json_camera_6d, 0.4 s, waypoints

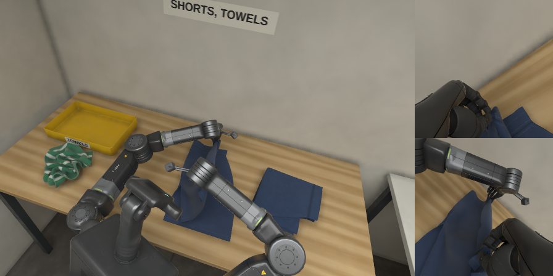R -25 168 971, -8 72 69, 19 -67 72, 0, tips 16 48 120, 17 62 125, 3 59 125, -13 56 122, -28 57 109. L 47 8 1321, -4 61 79, -25 76 -60, 0, tips 19 -46 122, 22 -60 126, 4 -51 123, -13 -50 122, -28 -52 109. Base. Camera 1010, 8 -72 -69
{"right": {"position": [-0.025, 0.168, 0.971], "rotation": [-0.979, -0.187, 0.087, 0.191, -0.667, 0.720], "gripper": 0.000, "thumb": [0.016, 0.048, 0.120], "index": [0.017, 0.062, 0.125], "middle": [0.003, 0.059, 0.125], "ring": [-0.013, 0.056, 0.122], "little": [-0.028, 0.057, 0.109]}, "left": {"position": [0.047, 0.008, 1.321], "rotation": [0.967, 0.222, -0.126, -0.252, 0.758, -0.601], "gripper": 0.000, "thumb": [0.019, -0.046, 0.122], "index": [0.022, -0.060, 0.126], "middle": [0.004, -0.051, 0.123], "ring": [-0.013, -0.050, 0.122], "little": [-0.028, -0.052, 0.109]}, "base": [0.000, 0.000, 0.000]}

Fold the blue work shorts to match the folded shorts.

{"right": {"position": [-0.030, 0.166, 0.971], "rotation": [-0.978, -0.187, 0.088, 0.193, -0.667, 0.720], "gripper": 0.000, "thumb": [0.020, 0.073, 0.105], "index": [0.019, 0.039, 0.116], "middle": [0.004, 0.050, 0.121], "ring": [-0.012, 0.055, 0.122], "little": [-0.028, 0.057, 0.109]}, "left": {"position": [0.044, 0.007, 1.321], "rotation": [0.967, 0.223, -0.125, -0.253, 0.759, -0.600], "gripper": 0.000, "thumb": [0.020, -0.076, 0.103], "index": [0.020, -0.035, 0.116], "middle": [0.005, -0.046, 0.120], "ring": [-0.013, -0.051, 0.122], "little": [-0.028, -0.052, 0.109]}, "base": [0.000, 0.000, 0.000]}
